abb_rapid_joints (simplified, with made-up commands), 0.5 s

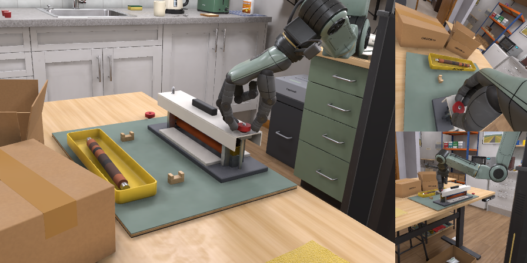R joints -51 4 105 -36 -97 67, 452 281 127, 0 0 -100, 91 -40 0, 25, tips 20 34 148, 31 77 149, 8 79 149, -13 51 67. Torso joints 769. Base. Camera 714 1079 421, -19 -91 -36, -98 18 5
MoveAbsJ [-51.2,4.0,105.2,-35.8,-96.5,66.8], v10, fine, tool0;
g_MoveTo 25.2;
Set_thumb [19.7,33.7,148.2];
Set_index [30.7,77.2,149.4];
Set_middle [8.0,78.7,149.3];
Set_ring [-13.5,51.2,67.5];
Set_torso [768.6];
Set_base [0.0,0.0,0.0];

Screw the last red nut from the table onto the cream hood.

MoveAbsJ [-49.6,3.9,109.4,-35.4,-98.7,62.6], v60, fine, tool0;
g_MoveTo 37.8;
Set_thumb [19.7,27.6,148.2];
Set_index [30.7,84.4,149.4];
Set_middle [8.0,84.5,149.3];
Set_ring [-13.4,48.5,78.8];
